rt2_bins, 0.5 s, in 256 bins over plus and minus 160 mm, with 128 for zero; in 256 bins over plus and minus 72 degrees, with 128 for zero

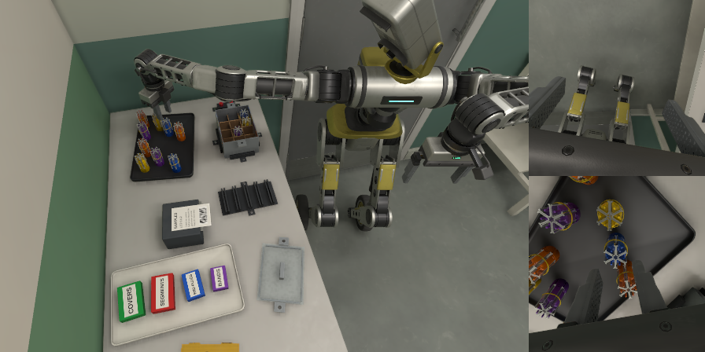R -4 -764 118, 0 0 -100, -86 51 0, 35. L 403 -7 300, 0 0 -100, 0 -100 0, 110. Base. Camera 852 -421 934, -58 1 -81, 0 100 1

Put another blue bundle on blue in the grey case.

0 128 128 113 129 127 128 163 128 128 128 128 128 128 0 128 128 128
